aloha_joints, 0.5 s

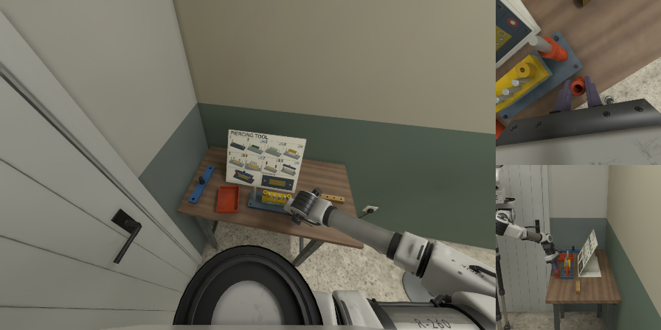R joints 97 97 -119 139 -129 62 86, 545 -204 57, 28 -18 -94, -55 -83 0, 24. Torso joints 605. Base. Head 0 49. Camera 248 0 708, 66 0 -75, 0 -100 0
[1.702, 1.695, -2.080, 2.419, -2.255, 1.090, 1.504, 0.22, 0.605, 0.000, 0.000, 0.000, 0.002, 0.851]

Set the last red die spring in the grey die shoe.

[1.723, 1.753, -2.003, 2.454, -2.163, 1.097, 1.485, 0.00, 0.605, 0.000, 0.000, 0.000, 0.002, 0.851]
